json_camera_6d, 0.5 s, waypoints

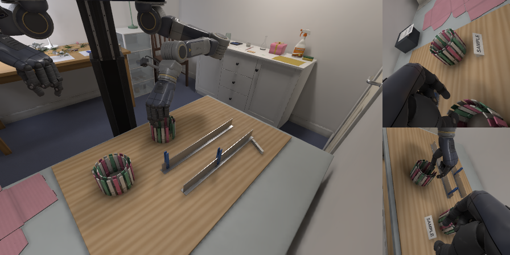R -378 -96 461, -4 79 62, 100 -1 7, 14, tips 15 26 124, 15 68 125, 7 44 74, -10 41 66, -21 39 59. L -117 -22 609, -4 81 58, 35 -54 77, 14, tips 16 -27 124, 15 -67 125, 6 -43 71, -10 -41 62, -22 -40 57. Base. Camera 473, 4 -79 -61
{"right": {"position": [-0.378, -0.096, 0.461], "rotation": [-0.065, -0.617, 0.784, 0.997, -0.010, 0.074], "gripper": 0.014, "thumb": [0.015, 0.026, 0.124], "index": [0.015, 0.068, 0.125], "middle": [0.007, 0.044, 0.074], "ring": [-0.010, 0.041, 0.066], "little": [-0.021, 0.039, 0.059]}, "left": {"position": [-0.117, -0.022, 0.609], "rotation": [-0.938, -0.230, 0.261, 0.346, -0.535, 0.771], "gripper": 0.014, "thumb": [0.016, -0.027, 0.124], "index": [0.015, -0.067, 0.125], "middle": [0.006, -0.043, 0.071], "ring": [-0.010, -0.041, 0.062], "little": [-0.022, -0.040, 0.057]}, "base": [0.000, 0.000, 0.000]}

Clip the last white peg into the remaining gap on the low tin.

{"right": {"position": [-0.378, -0.096, 0.461], "rotation": [-0.065, -0.617, 0.784, 0.997, -0.010, 0.074], "gripper": 0.015, "thumb": [0.015, 0.027, 0.124], "index": [0.014, 0.068, 0.125], "middle": [0.006, 0.044, 0.074], "ring": [-0.010, 0.041, 0.065], "little": [-0.021, 0.039, 0.059]}, "left": {"position": [-0.021, -0.018, 0.610], "rotation": [-0.978, 0.120, -0.171, -0.209, -0.574, 0.792], "gripper": 0.014, "thumb": [0.016, -0.026, 0.124], "index": [0.015, -0.067, 0.125], "middle": [0.006, -0.044, 0.074], "ring": [-0.010, -0.040, 0.066], "little": [-0.021, -0.039, 0.060]}, "base": [0.000, 0.000, 0.000]}
